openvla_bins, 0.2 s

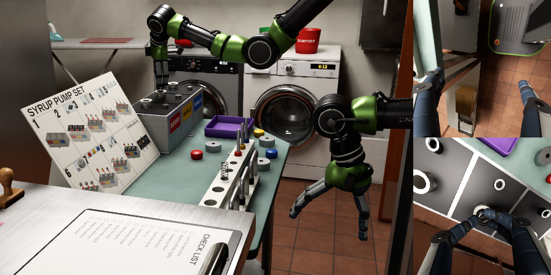R -161 -186 1549, 1 94 34, 31 32 -89, 9, tips 0 -13 144, 12 11 145, -12 15 146. L 258 178 940, -24 89 39, 94 32 -16, 126, tips 0 75 145, 12 -74 147, -12 -74 147. Base. Camera 1340, -1 -94 -34

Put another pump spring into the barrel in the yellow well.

128 128 128 128 128 128 18 128 121 130 128 132 129 128 136 130 128 128 128 128 128 128 255 128 128 128 128 128 128 128 128 128 128 128 128
